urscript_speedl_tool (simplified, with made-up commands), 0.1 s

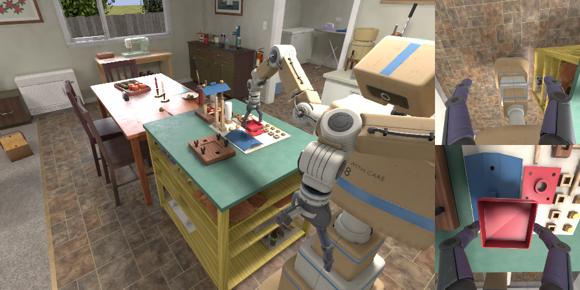R 196 642 1248, 1 100 0, 85 -1 53, 89, tips 0 -54 146, 0 51 147. L 196 504 360, 0 100 0, -53 0 85, 126, tips 0 75 146, 0 -74 147. Base. Camera 768, -1 53 85, 100 2 0

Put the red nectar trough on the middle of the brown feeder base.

right: speedl(in_tool([0.015, -0.225, -0.075, 0.01, 0.01, 0.04]), a=5)
right: rq_move(105)
right: set_thumb([0.000, 0.000, 0.000])
right: set_index([0.000, 0.000, 0.000])
left: speedl(in_tool([0.000, 0.000, 0.000, 0.00, 0.00, 0.00]), a=5)
left: rq_move(0)
left: set_thumb([0.000, 0.000, 0.000])
left: set_index([0.000, 0.000, 0.000])
set_base([0.000, 0.000, 0.00])
